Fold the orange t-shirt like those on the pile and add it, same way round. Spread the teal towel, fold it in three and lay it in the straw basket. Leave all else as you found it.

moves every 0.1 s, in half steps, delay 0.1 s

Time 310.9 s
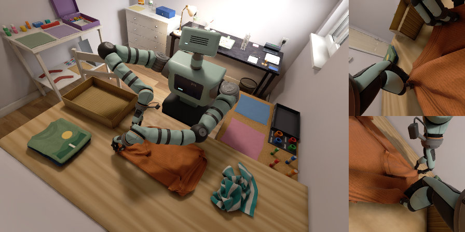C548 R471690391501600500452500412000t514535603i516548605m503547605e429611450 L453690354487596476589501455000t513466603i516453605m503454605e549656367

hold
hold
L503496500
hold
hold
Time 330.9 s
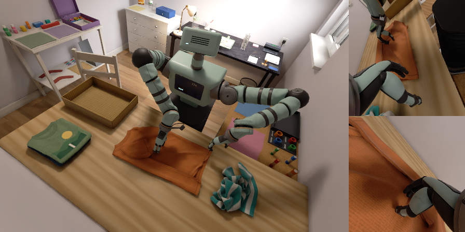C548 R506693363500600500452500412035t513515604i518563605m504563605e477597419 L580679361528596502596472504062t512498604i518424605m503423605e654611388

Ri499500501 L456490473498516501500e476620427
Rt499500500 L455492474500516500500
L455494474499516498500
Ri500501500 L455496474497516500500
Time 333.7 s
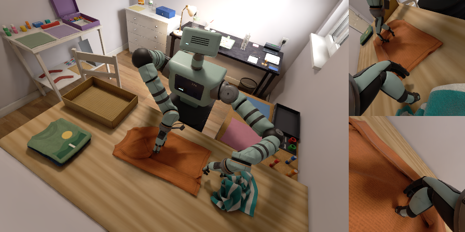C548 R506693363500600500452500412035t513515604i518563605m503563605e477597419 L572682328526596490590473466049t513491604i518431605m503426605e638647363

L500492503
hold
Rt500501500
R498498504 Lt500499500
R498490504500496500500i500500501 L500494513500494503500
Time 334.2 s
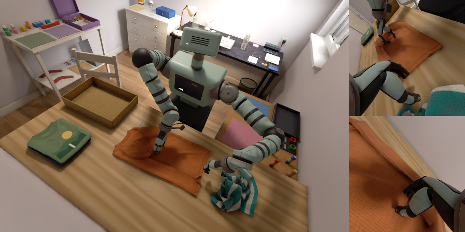C548 R506693363500600500452500412035t513515604i518563605m503563606e477597419 L572681328526596491590473466052t513493604i518428605m503428605e638646363

R499482506500494500500t499500501 L501492524501486504500t500498500i500502500m500502500
R502472509500492500500t499500500 L503490536501478507500t500495500i500504500
R501464512500490500500m500500499 L504488545500472510500t500498500
R502466516499490498500 L505490549501470512500t500496500i500503500
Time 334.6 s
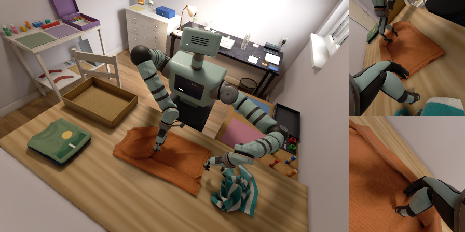C548 R506689364499600500456500410035t513515605i518563606m503564606e475594421 L572679334523597494595477478047t513490604i518431605m503430605e643644366

R505472519499490498500 L504494550504470512500t501490499i500507500m500504500
R504478522500488500500 L504496550503472510500t500499500i500501500m500501500e539474541
R502484526500486500500 L505498549501474512500t500494500i500505500m500503500
R500488536502482499500 L505504549501476512500t499502500i500499500
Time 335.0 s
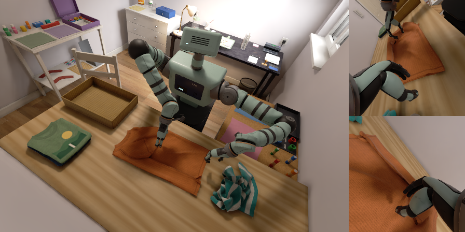C548 R507683368500600499466500406035t512516604i518563606m503563605e471590426 L573679346514599500599487503039t513485604i518435605m503432605e655635378

R496492551502478499500t500499500 L504508550500478510500t500498500i500502500m500501500
R492494567500478500500 L502516554499480511500t500491499i500506500m500503500
R489494577500478500500i500501499 L503522553499482511500t500499500i500501500m500504500
R489494577500480500500e464488535 L506524546500482510500t500496500i500502500m500502500
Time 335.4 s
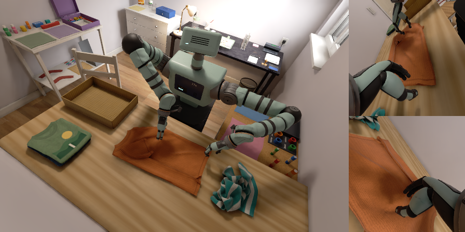C548 R506682380500600500480500402036t512515604i518563606m503563605e465588430 L573682356506600500598494517032t513481604i518439605m503434605e660630386

R488496573501482502500i500501500 L505522539501484507500t500496499i500503499m500503499
R491498560503488500500 L505518532499488506500t500497500i500503500m500502500
R493498543502492499500 L502512522500492503500t500501500i500500501
R496500524 L500504513t500506501i500497501
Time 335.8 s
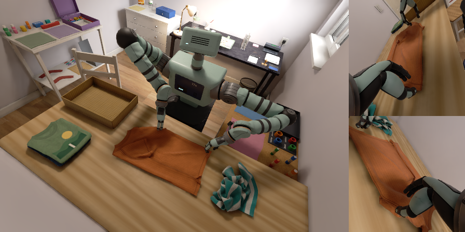C548 R504682395500600500493500400036t512515604i518564605m503563605e456586439 L574687364500600500596500528026t513478604i518441605m503438605e665642393

L499498506500500500500
R498498501
hold
R501498504
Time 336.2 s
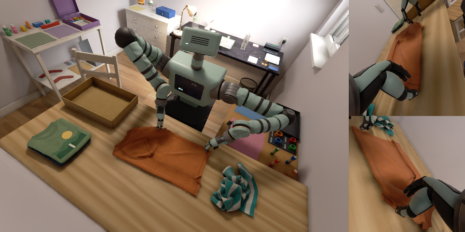C548 R503682395500600500493500400036t512515604i518564606m503563605e455586439 L574687364500600500596500528032t513483604i518438605m503438605e666643394

R501500512500502500500 L500498503
R504504518501504502500t500501500i500499500 L500500503
R510510523502506499500e535488486 L502502503
R515516526502508499500e633432492 L502504503
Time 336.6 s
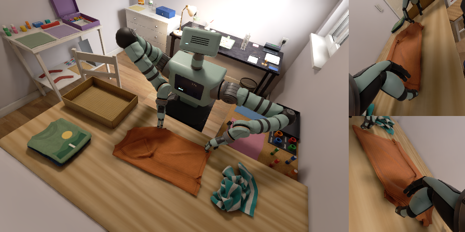C548 R504683398500600501491501400036t512515604i518564606m503563605e456586438 L574688364500600500596500528033t513483605i518438605m503438605e666643394

R510516525503510500500t501505500i500497500m500499500e713412507 L502506503
R503516520504512502500t500502500i500498500m500498500e681452508 L505508504
R501518514503512500500t500504500i500497500m500499500 L502508503
R497520510502510499500t500499500i500499500m500499500 L497510502
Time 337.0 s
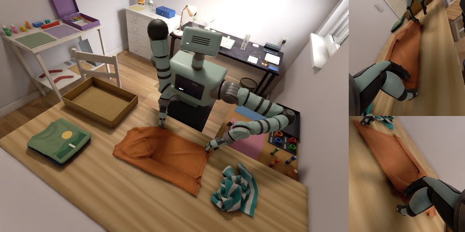C548 R507688402500600503483503402031t513518604i518561605m503562605e492574437 L576691364500600500596500528033t513483605i518438605m503438605e666644394

R494522505502506499500e492522473 L494512502
R497520502i500501500e482524474 L497510502
R503514500e483520478 L501508502
R503508500e485516484 L502506503
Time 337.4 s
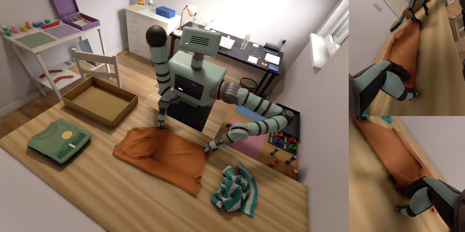C548 R506693403501600504480504402031t513517604i518561606m503562605e490577433 L574693364500600500596500528032t513483605i518439605m503438605e666645394

Re488510491 Li500499500
R500502500 Lm500499501
hold
hold
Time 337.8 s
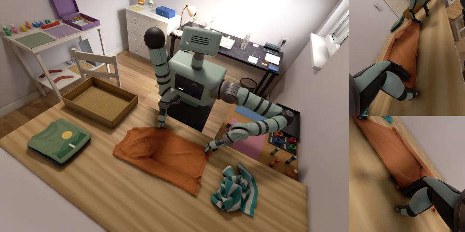C548 R506693402501600503480503402031t513517604i517561605m503562605e488579431 L575693364499600500596501528033t513484605i518438605m503438605e666646394

hold
R500500503t500502500i500499500m500498500e492504496 L501504502t500498500i500501501m500501501
Rt500504500i500498500m500499500e486508495 L498504501t500495499i500502500m500501500
Rt500502500m500499500e484508495 Lt500498500i500501500m500501500
Rt500502500i500499500e484508495 L498504501t500498500i500501500
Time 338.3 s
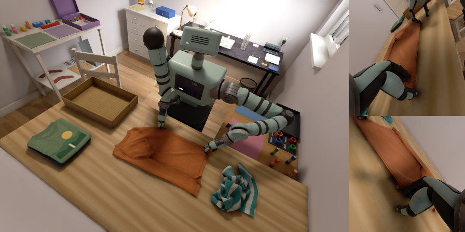C548 R506693402501600503480503402029t513518604i517560605m503561605e487579431 L574693364499600500596501528030t513482604i518439605m503439605e666645394

R499500506t501507498i500495499m500497499e484508495 L498504501t500493499i500505499m500502500e496506495
Rt500504500i500496500m500496500e482508496 L498504501t500496500i500503501m500503501e496506495
Re482510496 L498504501t500497500i500503501m500503501
R500500503t499501501i500498501m500497501e482508496 L498504501t500498501i500503501m500503501
